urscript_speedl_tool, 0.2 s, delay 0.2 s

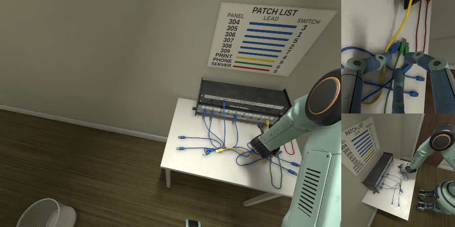R 508 697 350, 60 70 38, 76 -35 -55, 26, tips 0 -21 146, 18 11 146, -18 11 147. Base. Camera 758, 0 78 62, 100 0 0

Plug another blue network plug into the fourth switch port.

speedl(in_tool([0.033, 0.012, 0.061, -0.33, -0.01, 0.26]), a=5)
rq_move(208)
set_thumb([0.000, 0.000, 0.000])
set_index([0.000, 0.000, 0.000])
set_middle([0.000, 0.000, 0.000])
set_base([0.000, 0.000, 0.00])
